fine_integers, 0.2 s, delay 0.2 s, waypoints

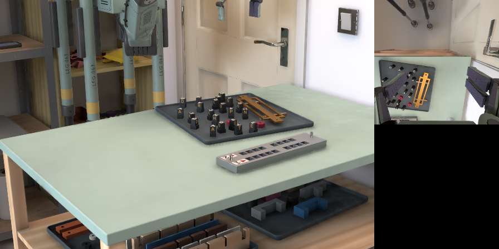R 485 214 240, 0 0 -100, 0 100 0, 120. Base. Camera 2071 -996 534, -80 51 -31, 54 84 -2
48493,21366,24027,-7,31388,-27,11994,0,0,0

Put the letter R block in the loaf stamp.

48592,21259,24000,-4,31406,5,11997,4203,-4432,-395
